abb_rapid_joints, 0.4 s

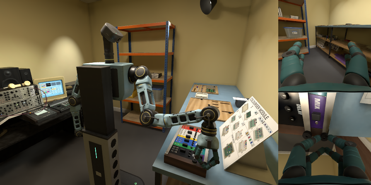R joints -32 17 106 91 13 -110 -15, -167 -634 928, -25 -2 -97, 8 -100 0, 14, tips 18 -16 131, 19 14 130, -19 5 127, -19 -5 127. L joints -9 35 -80 38 48 96 88, 204 260 733, 83 -54 10, -55 -84 4, 112, tips 19 66 131, 19 -66 131, -19 -66 131, -19 66 131. Torso joints 766. Base. Camera -730 -601 1401, 86 42 -28, 44 -90 -2
T_ROB_R: MoveAbsJ [-32.3,16.9,106.0,90.8,13.5,-110.0,-15.2], vmax, fine, tool0;
T_ROB_R: g_MoveTo 13.6;
T_ROB_R: Set_thumb [17.8,-15.6,130.5];
T_ROB_R: Set_index [18.6,14.2,130.2];
T_ROB_R: Set_middle [-18.6,5.2,127.2];
T_ROB_R: Set_ring [-18.6,-5.0,127.3];
T_ROB_L: MoveAbsJ [-8.8,34.6,-79.6,38.1,47.9,95.9,88.4], vmax, fine, tool0;
T_ROB_L: g_MoveTo 111.7;
T_ROB_L: Set_thumb [18.6,66.1,131.1];
T_ROB_L: Set_index [18.6,-66.0,131.1];
T_ROB_L: Set_middle [-18.6,-66.0,131.1];
T_ROB_L: Set_ring [-18.6,66.1,131.0];
Set_torso [766.0];
Set_base [0.0,0.0,0.0];

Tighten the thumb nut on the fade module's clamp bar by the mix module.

T_ROB_R: MoveAbsJ [-31.2,18.7,106.9,89.1,11.0,-112.1,-8.9], vmax, fine, tool0;
T_ROB_R: g_MoveTo 0.1;
T_ROB_R: Set_thumb [18.2,6.1,120.2];
T_ROB_R: Set_index [18.6,-16.2,112.6];
T_ROB_R: Set_middle [-18.6,-15.8,114.1];
T_ROB_R: Set_ring [-18.6,15.9,114.2];
T_ROB_L: MoveAbsJ [-8.8,34.5,-79.6,38.0,47.9,96.0,88.4], vmax, fine, tool0;
Set_base [0.1,-0.1,0.0];
